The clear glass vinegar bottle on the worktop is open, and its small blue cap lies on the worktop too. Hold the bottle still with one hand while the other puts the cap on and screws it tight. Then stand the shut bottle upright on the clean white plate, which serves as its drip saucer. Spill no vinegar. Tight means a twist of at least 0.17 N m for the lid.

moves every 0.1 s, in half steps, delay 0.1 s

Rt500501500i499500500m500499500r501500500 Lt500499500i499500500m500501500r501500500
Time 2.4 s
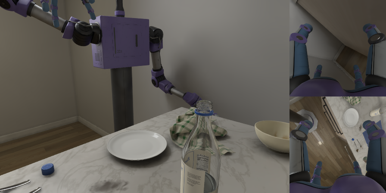C515 R428468452526595483450498414196t500390679i609500679m500609679r391500679 L594626504521550416405490471195t500610679i610500679m500390679r390500679

R511506485503502493500t500512500i488500500m500488500r512500500 L510498498500498502500t500488500i488500500m500512500r512500500
R528514463509504484500 L526496496499496504500i488500500m500512500r512500500
R544524443513506475500t500510500i489500500m500489500r511500500 L549490489498494509500t500489500i489500500m500511500r511500500
R552530433516508470500t500506499i490500499m500490499r510500499 L570484482499490515500t500494500i489500500m500511500r511500500
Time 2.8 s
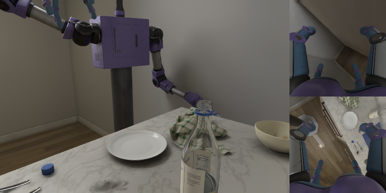C515 R433470447533594486448505415177t500401679i598500679m500598679r402500679 L598626503521550416406488469178t500599679i599500679m500401679r401500679

R553534428517510467500t500505500i489500500m500489500r511500500 L574468463497490521500t500495500i489500500m500511500r511500500
R553536426519512465500t500505500i489500500m500489500r511500500 L563456443495490530500t500495500i489500500m500511500r511500500
R551536429517512465500t500507500i488500500m500488500r512500500 L548444434493494534500t500494500i496500500m500504500r504500500
R548536432517512465500t500508500i489500500m500489500r511500500 L534436433494496536500t500493500i496500500m500504500r504500500
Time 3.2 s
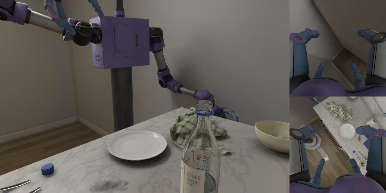C515 R444477433553585495446529421159t500408679i586500679m500586679r414500679 L611619494518551416412470463159t500592679i587500679m500413679r413500679

R548534434517512465500t500509500i489500500m500489500r511500500 L527428438494498536500t500492500i496500500m500504500r504500500
R546536432514512464500t500509500i488500500m500488500r512500500 L526424445494500536500t500499500i492500500m500508500r508500500
R544534434514514464500t500509500i488500500m500488500r512500500 L524420451494500536500t500488501i475500499m500526499r526500499
R545534436514512464500t500509500i488500500m500488500r512500500 L514418454492502537500t500498500i499500500m500501500r501500500
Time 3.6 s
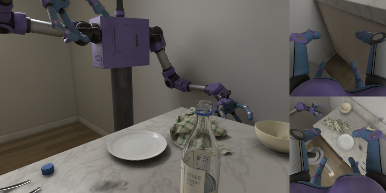C515 R454484419572569499450551430134t500419679i572500679m500572679r428500679 L617604482505550414424446464146t500585679i581500679m500419679r419500679

R541534439512512464500t500509500i488500500m500488500r512500500 L506412454492504537500t500490500i491500500m500509500r509500500
R542536441512514464500t500509500i488500500m500488500r512500500 L501410459494504536500t500503499i513500500m500487500r487500500
R538536444512516464500t500511500i488500500m500488500r512500500 L496408464494504536500
R533534447512516464500t500512500i488500500m500488500r512500500 L491410469492504535500
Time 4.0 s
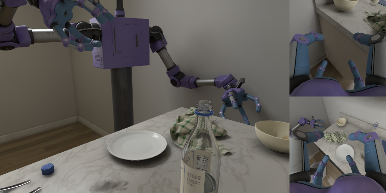C515 R463491407587549499460570441109t500430679i558500679m500558679r442500679 L618585473490545411441426469135t500579679i576500679m500425679r425500679

R530534452513516466500t500512500i487500500m500487500r513500500 L483412469490504535500
R529534454515518466500t500512500i487500500m500487500r513500500 L472418465488504536500i501500500
R524534460515520466500t500512500i487500500m500487500r513500500 L460424460488504536500
R518532463513520468500t500512500i494500500m500494500r506500500 L453430457488502536500
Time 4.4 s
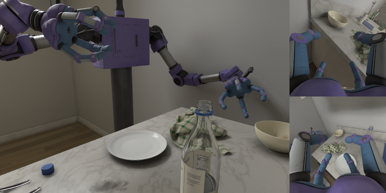C515 R470498397596526492473584453079t500445679i544500679m500544679r456500679 L613567466478535409461411476144t500582679i582500679m500418679r418500679

R515530466514522470500t500512500i495500500m500495500r505500500 L451430456488502536500
R511528469514524472500t500512500 L449434456488502536500
R509526475514526472500t500507497i486500495m500486495r514500495 L449436458488502536500
R507524478515528474500t500505500i499500500m500499500r501500500 L450442460489502533500
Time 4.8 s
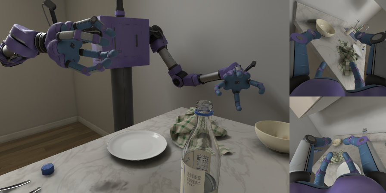C515 R472503390597507478485593465057t500460679i537500679m500537679r463500679 L602552456469520407486402484144t500582679i582500679m500418679r418500679

R506522480517528476500 L459454464492502527500
R507520484517528478500i506500502m500506502r494500502 L469466474492502518500
R505520487518530479500 L483480488494500512500
R505518487518530479500 L493492495
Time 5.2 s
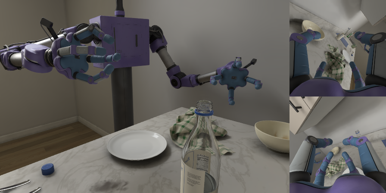C515 R474507385591494459497598479053t500463679i536500679m500536679r464500679 L594542450466508406503401490144t500582679i582500679m500418679r418500679

R503516487518530481500
R505514487519530483500
R507510484521528483500
R510510481523526484500
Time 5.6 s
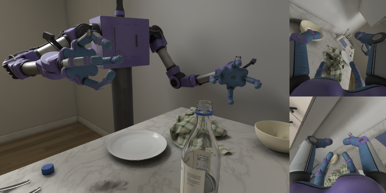C515 R474510382579490440507599492054t500463679i537500679m500537679r463500679 L593542450466508406504401490144t500582679i582500679m500418679r418500679

R515510476527526486500
R522508470528526487500
R529506465530524487500
R538506459532520489500
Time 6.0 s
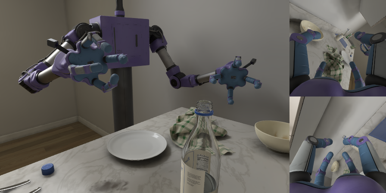C515 R477512376566495425517598509054t500463679i537500679m500537679r463500679 L593542450466508406504401490144t500582679i582500679m500418679r418500679

R545504455535518492500
R552504449536518496500
R558502448536518498500
R560502447539516499500
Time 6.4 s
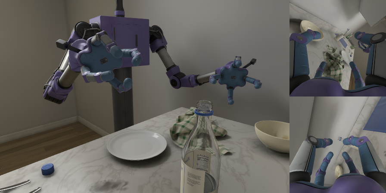C515 R486514366556512418524592530054t500463679i537500679m500537679r463500679 L593542450466508406504401490144t500582679i582500679m500418679r418500679

R561500445539516499500
R563498445539516499500
R563498445537516500500
R563498445537516500500
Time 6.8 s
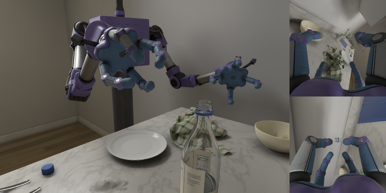C515 R499515354548534419529581552054t500463679i537500679m500537679r463500679 L594542450466508406504401490144t500582679i582500679m500418679r418500679

R563498445539516499500
R562496447539516499500
R557496452535516500500
R547498463531514499500
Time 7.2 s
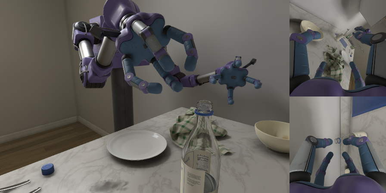C515 R513515344541555427535564568054t500463679i537500679m500537679r463500679 L594542450466508406504401490144t500582679i582500679m500418679r418500679

R533498476522510499500
R511498487512508499500
hold
R495502497
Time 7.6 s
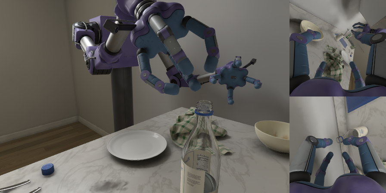C515 R519515340537565433540554574054t500463679i537500679m500537679r463500679 L593542450466508406504401490144t500582679i582500679m500418679r418500679

hold
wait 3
R500500498
hold
hold
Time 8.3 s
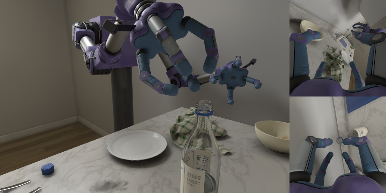C515 R519515340537564433540554574054t500463679i537500679m500537679r463500679 L594542450466508406504401490144t500582679i582500679m500418679r418500679

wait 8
R503514493
R507528486
R510542479
R511544477
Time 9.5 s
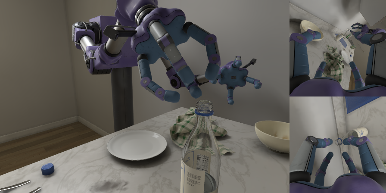C515 R519519338537564433540554574054t500463679i537500679m500537679r463500679 L594542450466508406504401490144t500582679i582500679m500418679r418500679

R511540477
R510532481
R507522486
R506516488
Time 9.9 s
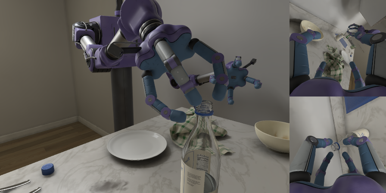C515 R522527333537565433540554574054t500463679i537500679m500537679r463500679 L594542450466508406504401490144t500582679i582500679m500418679r418500679

R506512490
R505510493t500507500i494500500m500494500r506500500
R503508495t500513500i488500500m500488500r512500500
R501504496t500513500i488500500m500488500r512500500
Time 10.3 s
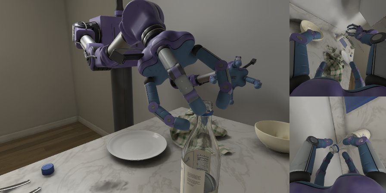C515 R523530332537564433540554574048t500467679i535500679m500535679r465500679 L594542450466508406504401490144t500582679i582500679m500418679r418500679

R502504498t500513500i487500500m500487500r513500500
R502502498t500499499i499500499m500490499r510500499
Rt500509494i487501493m501487493r513500493
Rt500517488i477502485m502477484r524499484
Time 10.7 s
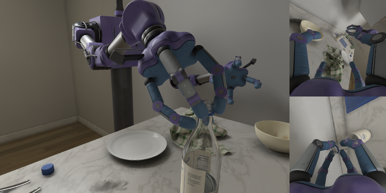C515 R523530331537564433540554574031t500474680i527498680m498525681r475500681 L593542450466508406504401490144t500582679i582500679m500418679r418500679

Rt500525485i467504479m503471479r530499478
Rt500523487i471507482m506473482r529497481
Ri475509485m508474484r527495482
R500496500498498500500m509474484r526493483
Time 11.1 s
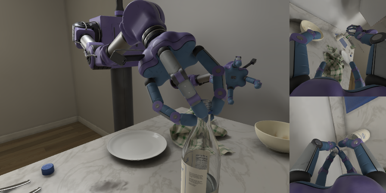C515 R523530331537565433540554574023t500478677i521494676m495521676r479503677 L594542450466508406504401490144t500582679i582500679m500418679r418500679

R502486502496498499500i475510485m510474484
R503468505493498497500
R506444509491496498500t500519489i474511484m510473483r526491483
R510426516491494496500
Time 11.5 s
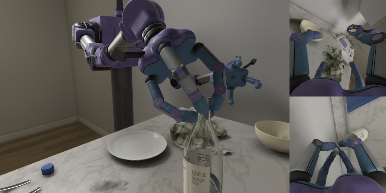C515 R523527332538563432540555573022t500480677i522495677m496522677r480504676 L594542449466508406504401490144t500582679i582500679m500418679r418500679

R514418527489492496500i473512483m510472482r523489485
R527426545489490496500
R543444562491486498500i473513483m511472482r522489486
R556470573496484499500
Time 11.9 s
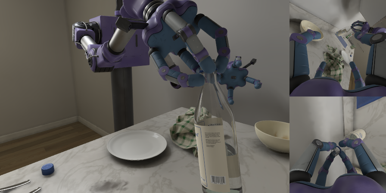C515 R528512339543558431536559572022t500481677i522496677m496522677r481503676 L593542450466508406504401490144t500582679i582500679m500418679r418500679

R563484578498482500500i472514483m512472482r522489486
R565494577498482502500
R565496577500480502500i472514482m514472481
R563498580502478502500
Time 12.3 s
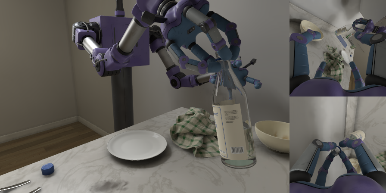C515 R541509355551558436526561575022t500481677i522497677m495522677r481501676 L594542450466508406504401490144t500582679i582500679m500418679r418500679

R561496580502478502500t499517490i472514482m516472481r522490486
R560496581501478504500
R558498581503476503500
R554496584505474505500t499516490i471514481m517471480r520491487
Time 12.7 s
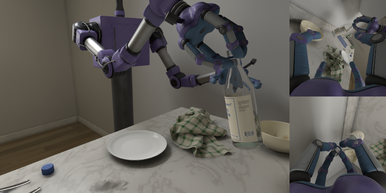C515 R554509372559560446512560579021t500482676i523498677m495523677r481499676 L594542450466508406504401490144t500582679i582500679m500418679r418500679

R551490587506472507500
R547488588506470509500t499516490i471514481m519471480 L499502496500500502500
R543486589508468508500 L495504489504500507500
R539490590508464508500t499515490i471515481m520470479r519492488 L493510477505500513500
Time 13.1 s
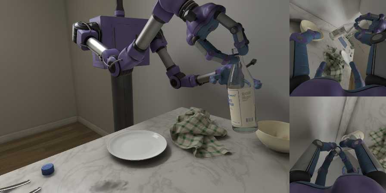C515 R565509390564566461492557582021t500482676i523498677m495523677r481499676 L593542449466508406505401490144t500582679i582500679m500418679r418500679

R535492590508462506500 L488516466507498521500
R531502589508464506500 L484520456510498526500
R525516582506466507500t499515491r518493489 L481524453513496530500
R520530571504470509500 L479528453513496532500
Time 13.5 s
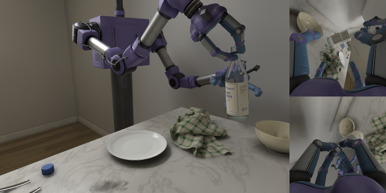C515 R572509410568571481469552580021t500482676i523498677m495523677r482498675 L591546441465508407521404484144t500582679i582500679m500418679r418500679

R515536556504476509500t499514491 L479528453511496532500
R512534542504482509500 L480524455511496530500
R507528529504486507500 L483522461513496528500
R502514518503492505500 L484516467509496523500
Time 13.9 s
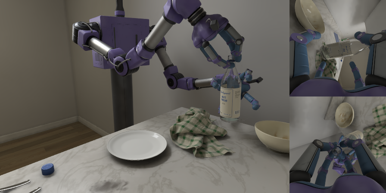C515 R575516421565576493453547575021t500482676i523498677m495523677r482499675 L586551432466508406543413477144t500582679i582500679m500418679r418500679

Rt499514492i470516480r517494490 L490510476506498517500
Rt499511493r516500490 L494506485504498509500
Rt499510494r513504492
Rt499509494r513504492 L498500498
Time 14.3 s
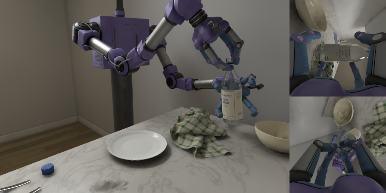C515 R576518423564577495450545574021t500485675i523499677m496525678r484493674 L585553427466508406553419474144t500582679i582500679m500418679r418500679

Rt499509494i470514479m518467477r513504492 L498500500500500500500
R500498502500498498500t499508495r513505492
Rt499508495
Rt499507496i469514479r512506493
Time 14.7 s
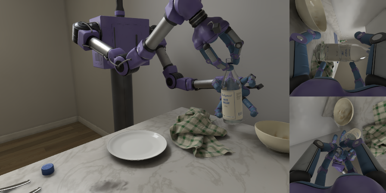C515 R576518423564577496450546574021t500485674i523499677m496525678r484495674 L585553427466508406553419474144t500582679i582500679m500418679r418500679

Rt499507496m517466477r512506493
Rt499507496i469513479r512507493
Rt499507496
Rt499506496r512508493
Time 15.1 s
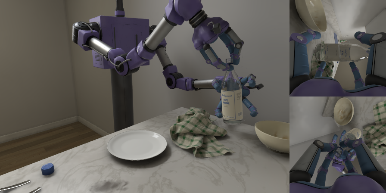C515 R576518423564577496450546574021t500485675i523499677m497526678r484496675 L585553427467508406553419474144t500582679i582500679m500418679r418500679

hold
Rr512509493
Rt499505497
Ri468512478m515465476r512509493
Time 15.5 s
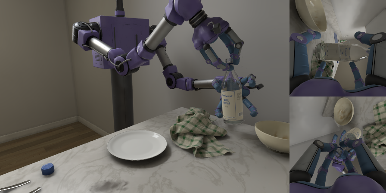C515 R576518423564577496450546574021t500485674i524499677m497526678r484497675 L585553427467508406553419474144t500582679i582500679m500418679r418500679

Rr512509493 L497502497500500502500
Rr512510493 L490504492499500504500
L485506487499500506500t500488500i489500500m500512500r512500500
Rt500504498 L483506488499498506500t500487500i488500500
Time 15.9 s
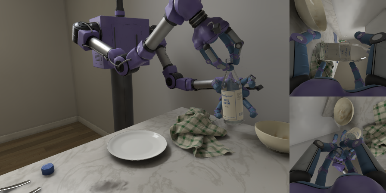C515 R576518423564577496450546574021t500485675i523499677m497526678r484498675 L583554426466507406554420474144t500582679i582500679m500418679r418500679

L488504491499498504500i489500500m500512500r512500500
Ri468512478m514465476r512509493 L490504494499500504500i488500500m500512500r512500500
L492502494t500490500i488500500m500512500r512500500
Rt500504498r512510493 L493502495t500489500i488500500m500512500r512500500
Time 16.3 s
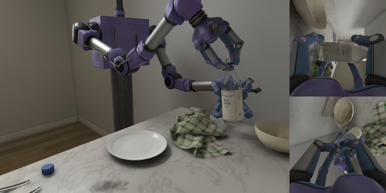C515 R576518423564577496450546574021t500485675i523498677m498526678r483499676 L581555424467506406557422475116t500569679i567500679m500433679r434500679

Rr512509492 L495502497t500488500i488500500m500512500r512500500
Rt500503498 L498502498498500502500t500488500i500500499m500512500r500500499
Lt500497499i493500498m500506498r507501498
Lt500488496i479499494m501518494r522501494
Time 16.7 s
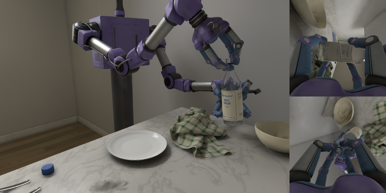C515 R576518423564577496450546574022t500485675i524498677m498526678r483501676 L580555423466505406558422475093t500557680i560501679m499444680r440499679

Lt500480493i466499490m501530489r535502489
Rm513464475 Lt500477492i464497488m502532488r536502487
Lt500478493i469494490m504530490r533506489
R500498498500500500500t500502499i474505484m505471482r509504494 L498498500500500500500t500478493i473491491m507527491r531509489
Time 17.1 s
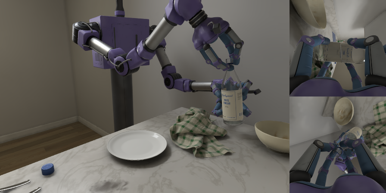C515 R576518423564577496450546574022t500485675i523498677m498526678r483501676 L580555423467505406558423475086t500555678i551506677m495450677r447494678

R498496498t500501499i491504495m504490495r503502498 Li473490491m508527491r530511489
Rt500499500i501500500m500501500r499500500 Li473489491r530512489
R498494500t500497500i504501500m500504500r497501500
R496492501t500495500i505500500m500505500r495501500 Li473488491m509527491r530514489
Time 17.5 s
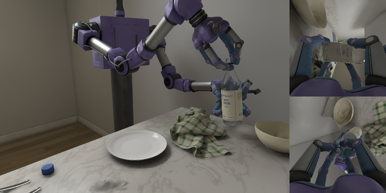C515 R576518423564577496450545574025t500483675i525498678m498528679r481500676 L580555423467506406558423475085t500554678i552505677m495449677r447494678

R494490501t500483502i515501501m501513500r483500501
R494490499500500502500t500483503i512502501m502513500r484500502 Li473488490m510528490r530516489
R490484500499500504500i508502501m502507500 Li473487490m511528490r530517489
R484478500t500494502m501500501 L502496500i473486490r530518488
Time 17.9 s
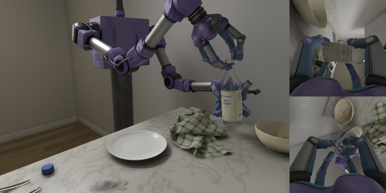C515 R574515423563577496450545574053t500467678i537499678m499540678r467501678 L580556423467505406558423475085t500554678i552504677m496449677r447494678

R470468496499500504500t500497501r497499501
R455466490498500509500m500498500 Li473485490m512528490r530520488
R432482479498498511500
R414504466499498513500 Li472484489m513528490r530522488
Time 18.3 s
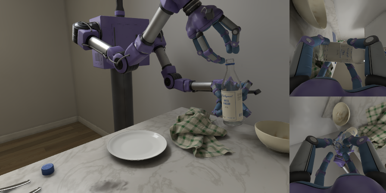C515 R567509421560580495448544573056t500463679i537500678m499538679r463500679 L580556423467505406558423475086t500554678i552504677m496449677r447495678

R406526456499498515500
R407536454499498513500 Li472483489m514528490r530523488
R411544453499498513500
R413546450499498513500 Li472482489m515527490
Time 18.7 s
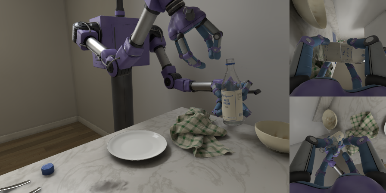C515 R548514413553585494443541572055t500463679i537500678m500538679r463500679 L580556423467505406558423475086t500554678i552504677m496449677r447495678

R415546450499498513500
R417544449499498513500 Li472481489m516528490
R417546449499500513500
R417546449499500513500 Li472480489m517528490
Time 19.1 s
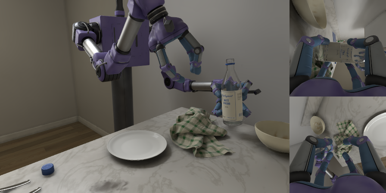C515 R529524402546589494439536570056t500463679i537500678m500538679r463500679 L580556423467505406558423475086t500554678i552504677m496449677r447495678

R415548452501498512500
R414548454501498512500 Li472479488m518528489
R414546454501500512500
R412544457499500513500
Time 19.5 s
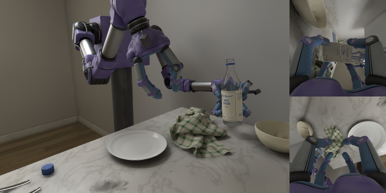C515 R511534392538592494436531570056t500463679i537500678m500538679r463500679 L580556423467505406558423475086t500554678i552503678m496448677r447495678

R413544458499498513500
R411542459501498514500 Lt499480493m519528489
R409542461501500514500
R408542464501500512500 Lt499480493i471479488m520528489
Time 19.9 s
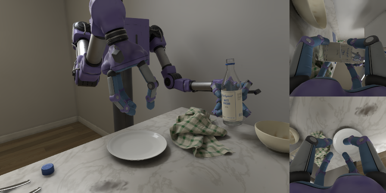C515 R492543383529595495432524569056t500463679i537500678m500538679r463500679 L580556423467505406558423475086t500554677i552503678m496448677r447495678

R406544466501500512500
R407540468501500514500
R407540470501500514500 Lt499480493m521529489
R404540473501500514500
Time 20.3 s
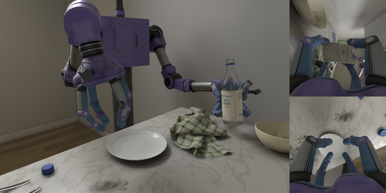C515 R472552376520598496430517570055t500463679i537500678m500538679r463500679 L580556423467505406558423475086t500554677i552503678m496448677r447495678

R402538473501500514500
R402538475501500514500
R403540479501500514500
R403540481503500514500
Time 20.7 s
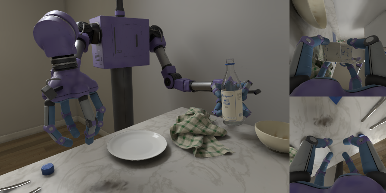C515 R452561371511599498429510570056t500463679i537500678m500538679r463500679 L580556423467505406558423475086t500554677i552503678m496448677r447494678

R408536484503502514500
R417534488503502512500
R435528492502500510500
R455518494499500506500
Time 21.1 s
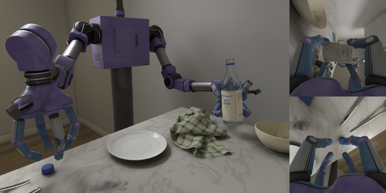C515 R433568368502600500429502570056t500463679i537500678m500538679r463500679 L580556423467505406558423475086t500554677i552503678m496448677r447494678

R477508497
R492502500
hold
hold
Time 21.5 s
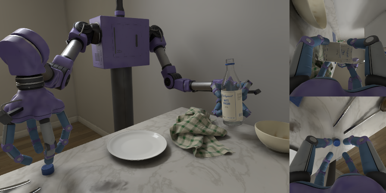C515 R428570367500600500429501570056t500463679i537500678m500538679r463500679 L580556423467505406558423475086t500554677i552503678m496448677r447494678

hold
hold
hold
R502514502t500502499i498500499m500498499r502500499
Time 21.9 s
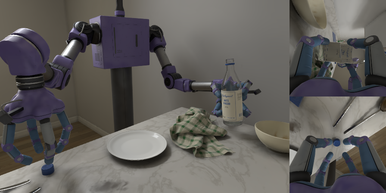C515 R428570367500600500429500570056t500463679i537500678m500538679r463500679 L580556423467505406558423475086t500554677i552503678m496448677r447494678

R504528501t500507498i491500497m500491497r509500497
R502536502t500502499i498500499m500497499r503500499
R502532502t500506498i491500497m500491497r509500497
R500528502500500500500t500499500i501500501m500501501r499500501
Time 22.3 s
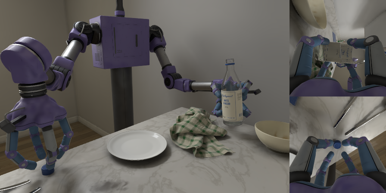C515 R429576367500600500429500570046t500467678i533500677m500533677r468500677 L580556423467505406558423475086t500554677i552503678m496448677r447494678

R500522500t500505498i493500498m500493498r507500498
R500516500t500499501i502500501m500502501r498500501
R500510500t500504499i495500498m500494498r506500498 Lt499480493i472479488m522529488
R500508500t500505503i496500503m500496503r504500503 Lt499480493
